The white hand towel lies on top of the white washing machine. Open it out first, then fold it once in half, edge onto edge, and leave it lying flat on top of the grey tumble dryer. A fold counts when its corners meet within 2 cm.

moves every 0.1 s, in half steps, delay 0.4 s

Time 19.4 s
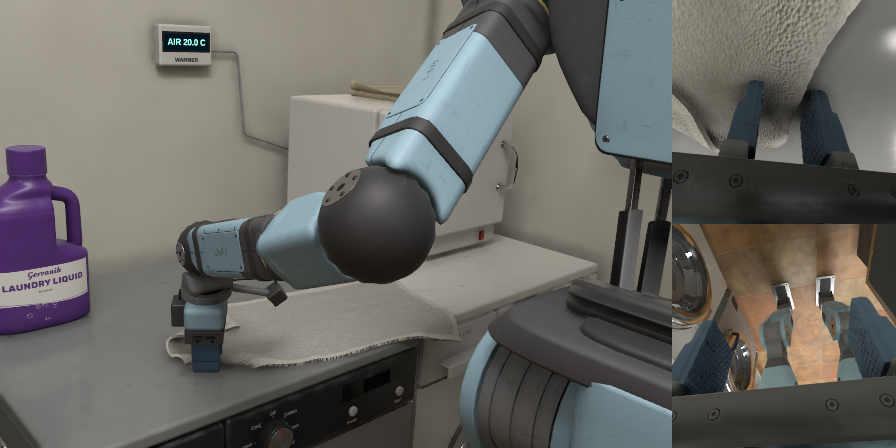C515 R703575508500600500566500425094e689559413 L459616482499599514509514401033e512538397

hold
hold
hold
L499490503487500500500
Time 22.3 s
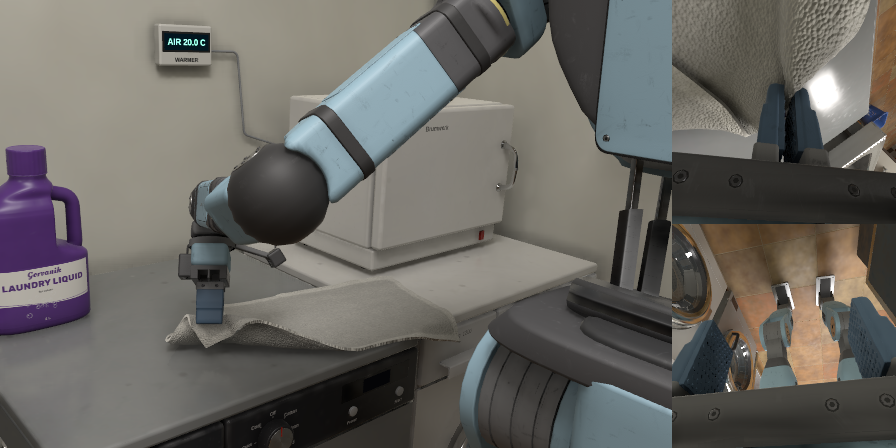C515 R703575508500600500566500425094e689558413 L458606490505587451508450414005e488538421

L498516523497500499500
L498516523496500500500
L499516521
L498510514
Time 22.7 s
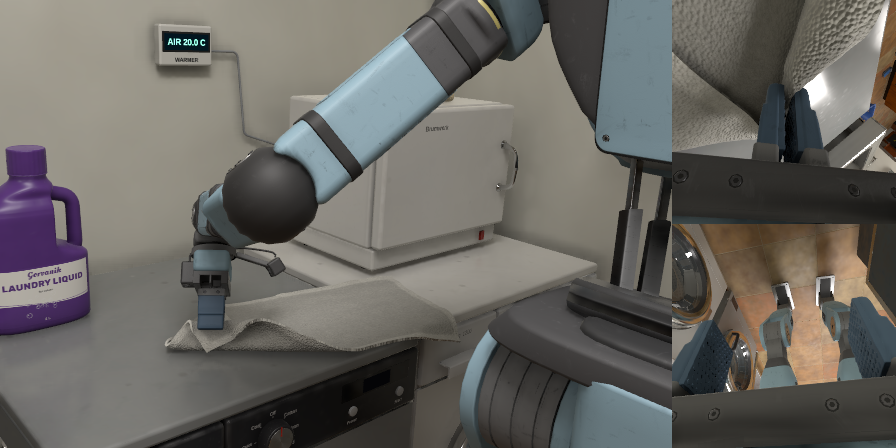C515 R703575508500600500566500425094e689558413 L458610495505583445508444417005e486540429

hold
hold
hold
hold
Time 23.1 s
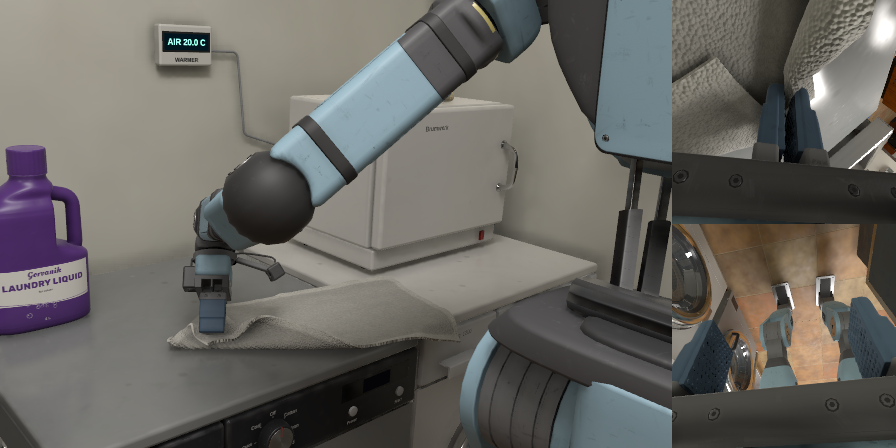C515 R703575508500600500566500425094e689558413 L458613500506582443508443418005e485542436

L501498484
L504498467502500499500
L505498460504500500500
L504498463507500501500
L502502463512500501500e523496451
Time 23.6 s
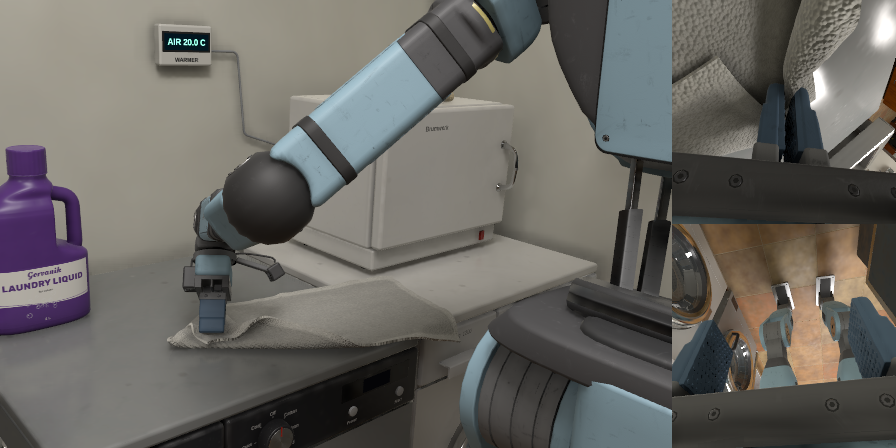C515 R703575508500600500566500425094e689558413 L458613499505582443508443418005e485542435

L502504463516500501500
L504504463516500501500
L503504465514500502500
L501502479510500502500
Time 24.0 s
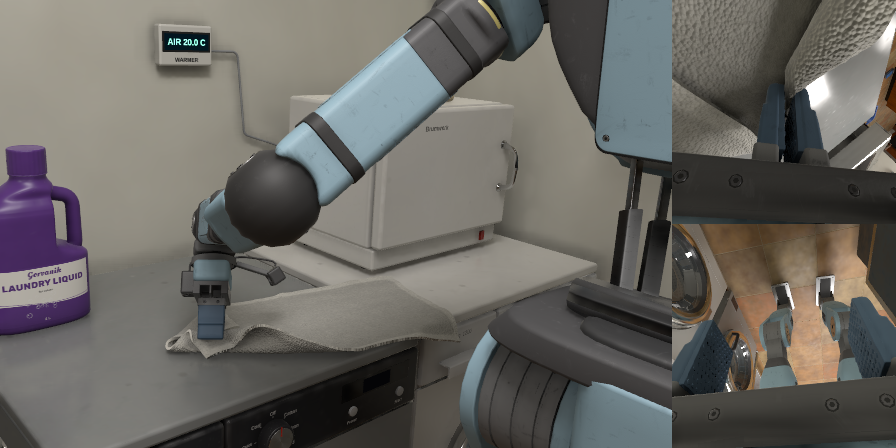C515 R703575508500600500566500425094e689558413 L458613491505585447508447416005e488540425

hold
hold
L501502502
hold
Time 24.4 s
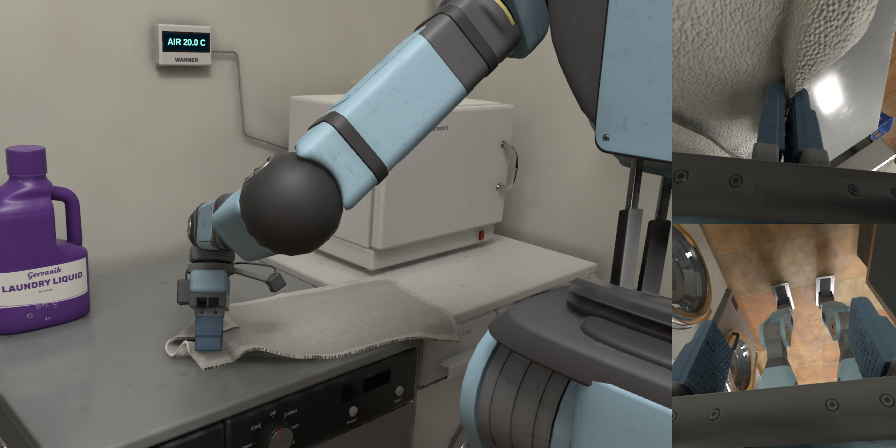C515 R703575508500600500566500425094e689558413 L459614483504590457509457410005e493539415

hold
L501496493500500500535
L500492487
L500490482
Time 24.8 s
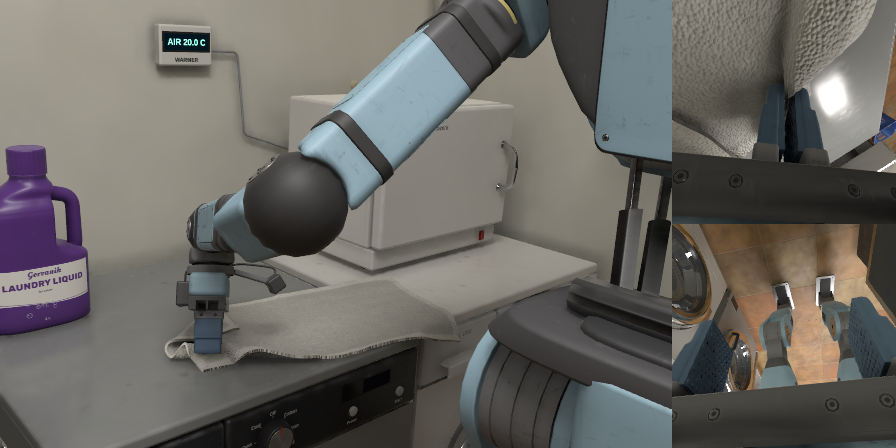C515 R703575508500600500566500425094e689558413 L459614483504591458509458410005e493539415

L502488481
L502482481
L499474485503500501500
L487466495513502505500e511488472
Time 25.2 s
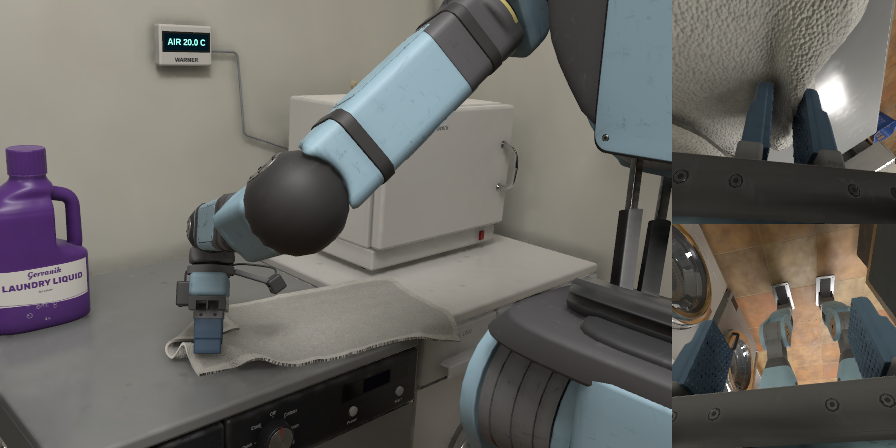C515 R703575508500600500566500425094e689558413 L459613481504590458509457410039e494537413

L476460505523504511500e529500468
L472458507527504514500e543512469
L472458507529502515500e549520472
L470460508529502515500e550522474
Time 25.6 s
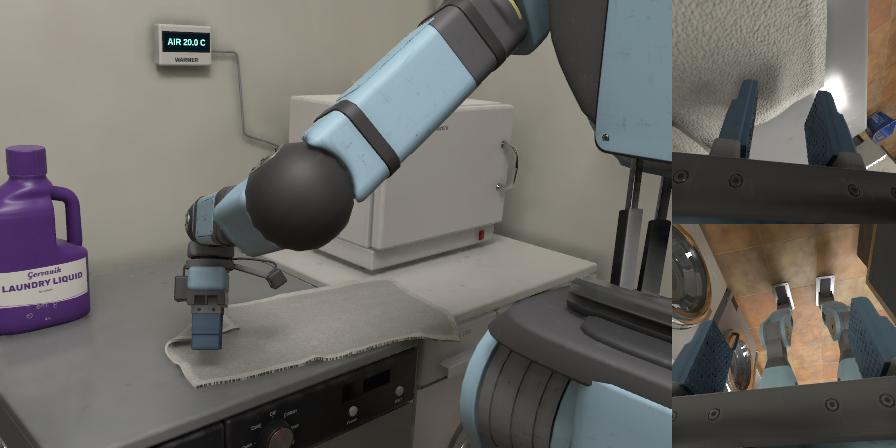C515 R703575508500600500566500425094e689558413 L459608478503592460509460409040e495534408

L472462507527502514500e538510477
L482476504518502509500e520502486
hold
hold
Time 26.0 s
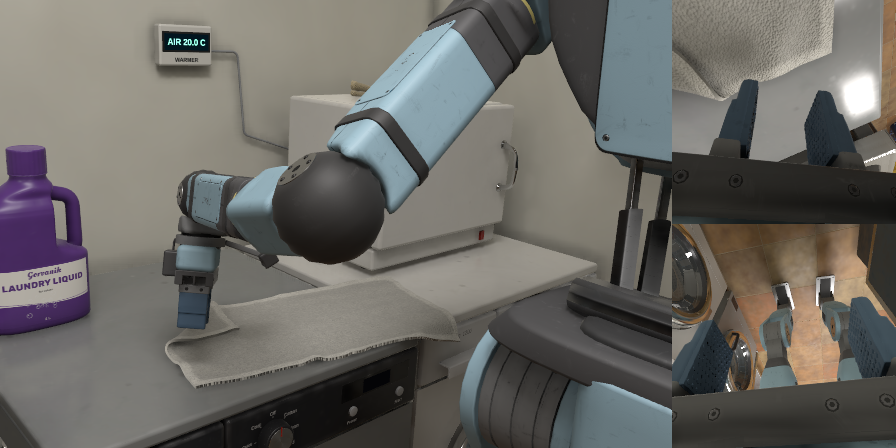C515 R703575508500600500566500425094e689559413 L453598480492598480510481402040e505538402

hold
hold
L507504510499486498500
L513510523501472497500
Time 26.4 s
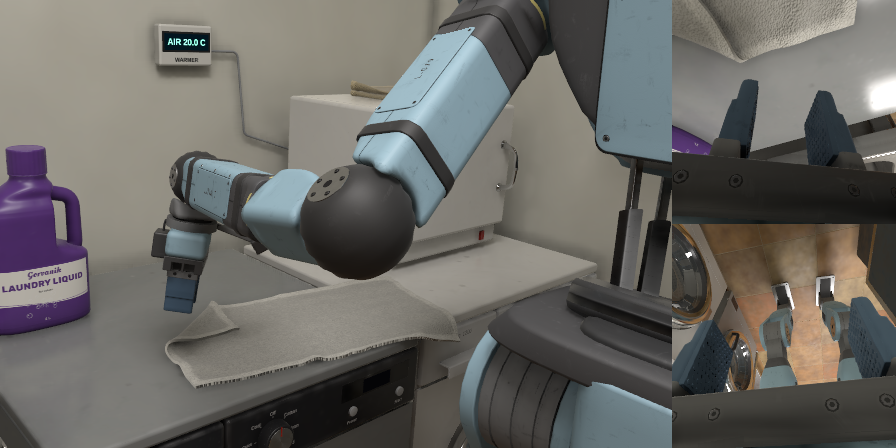C515 R703575508500600500566500425094e689558413 L450594480487599491509492401040e508538400

L514512529503466496500
L514510529504466498500
L516510528504466498500
L515510526503466496500e515536531
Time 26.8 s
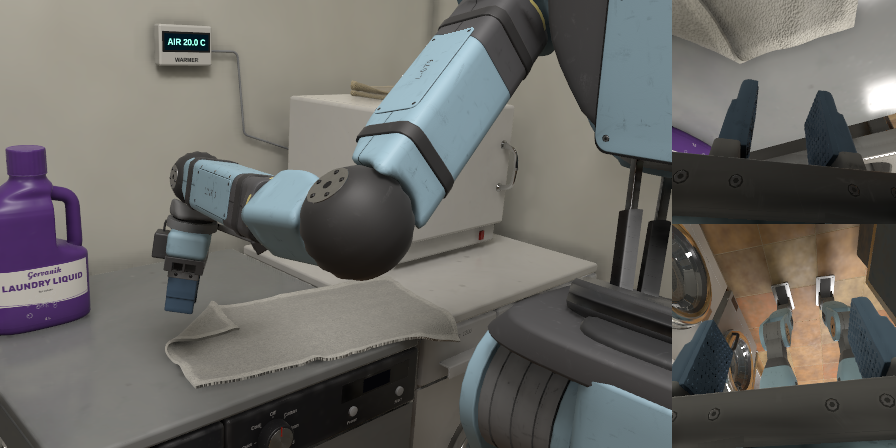C515 R703575508500600500566500425094e689558413 L451595482488599490516492402040e508541402

L513510527503468496500
L514512529504468498500
L516512528504466498500
L515510526503466496500
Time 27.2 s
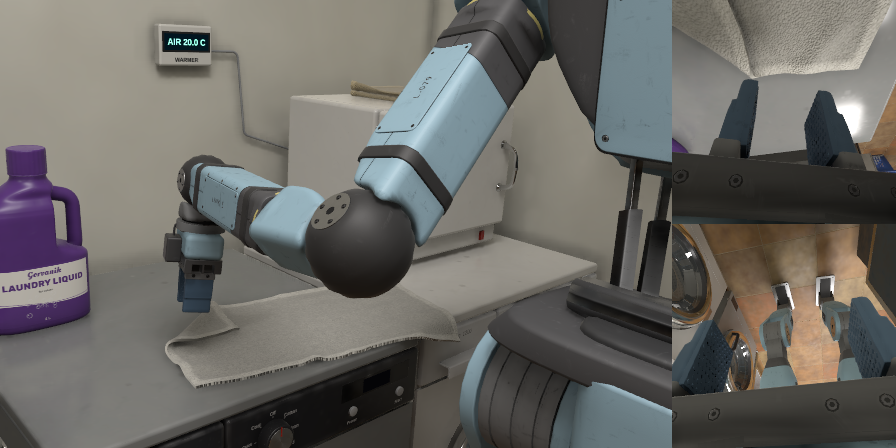C515 R703575508500600500566500425094e689558413 L454597487492599490538493408040e509546407

L513510527503466496500
L514510529503468496500
L514510529504468498500e521530534
L515510526502466499500e524530535
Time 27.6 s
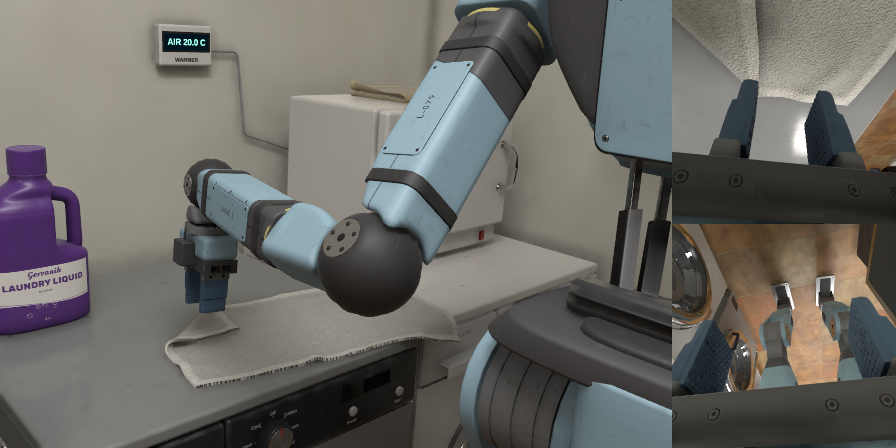C515 R703575508500600500566500425094e689558413 L457600494498600491563495422040e513555415

L515512526501466497500
L514512529503468496500
L514510529504468498500
L513510527504468498500
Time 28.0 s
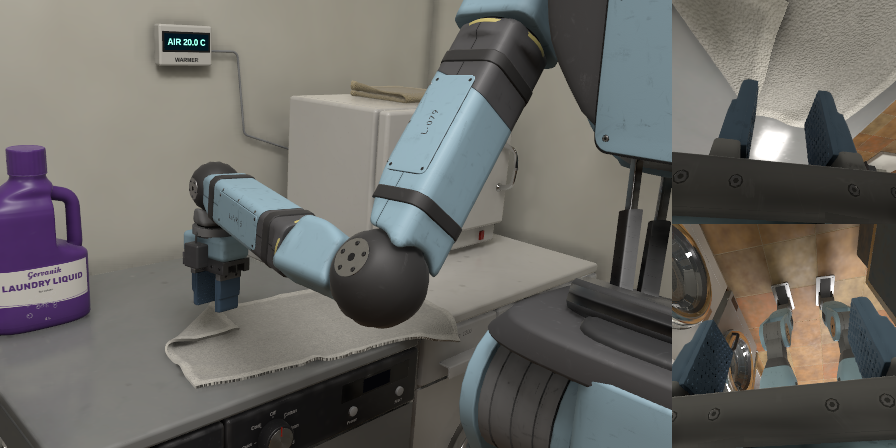C515 R703575508500600500566500425094e689558413 L460602500502600493580495441040e517561422

L512516525503470496500
L510526522503474496500
L505536511502486499500
L502542504500496500500
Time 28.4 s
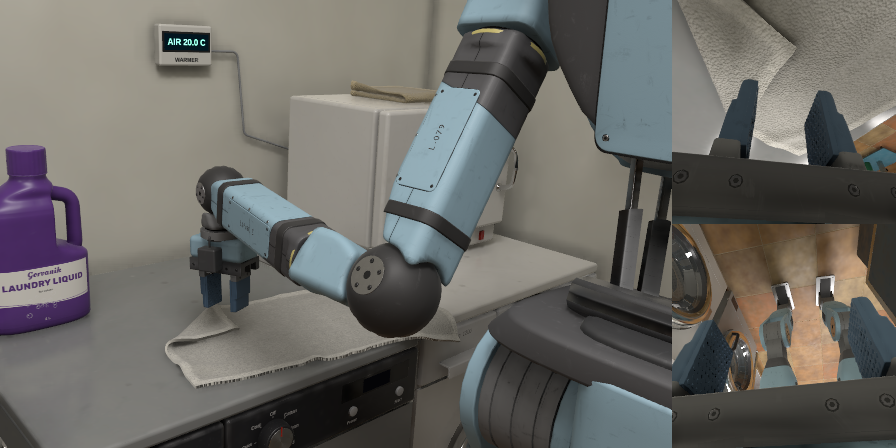C515 R703575508500600500566500425094e689558413 L463604506505600496593494463040e522566429

L502538499e512508507
L500528500
L500514500
hold
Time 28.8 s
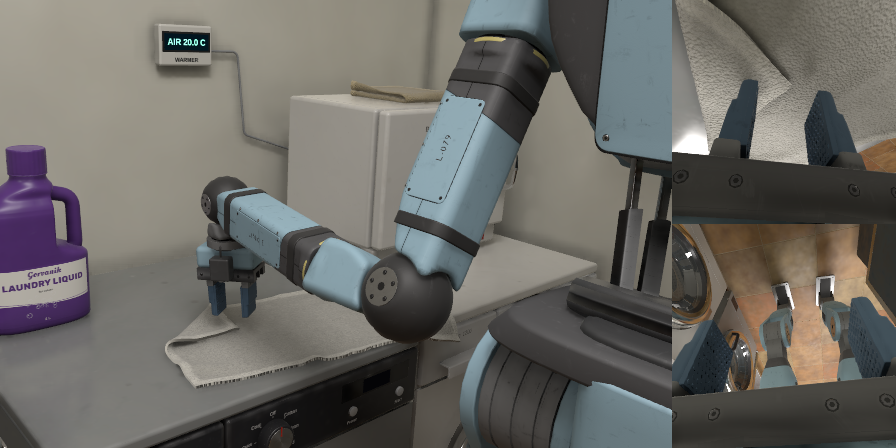C515 R703575508500600500566500425094e689558413 L465611510507600499597493477040e525569433

hold
hold
L496504500500500500460
L490502503
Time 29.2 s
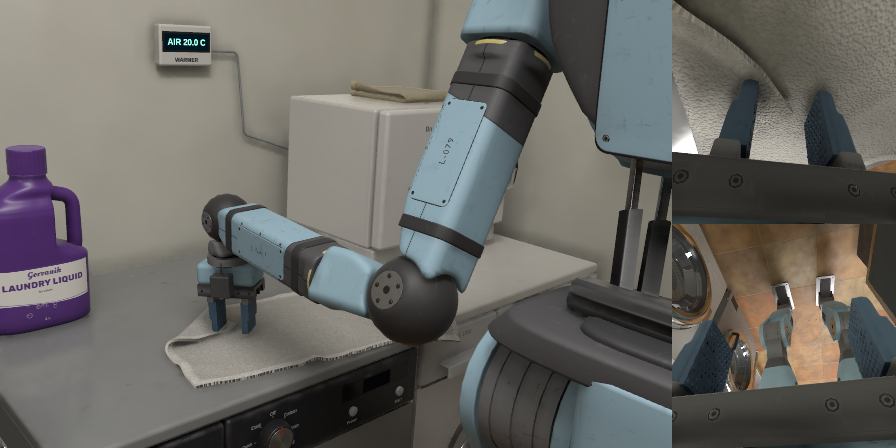C515 R703575508500600500566500425094e689558413 L465615510507600498597493477040e526570434

L486502502
L486500502
L487498504
L488498503
L492498502
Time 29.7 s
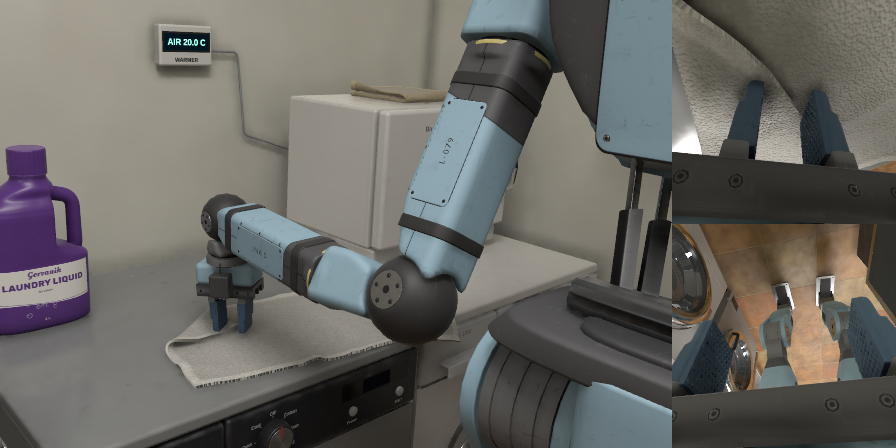C515 R703575508500600500566500425094e689558413 L464615510507600499597493477010e525569435

hold
hold
hold
L484482503
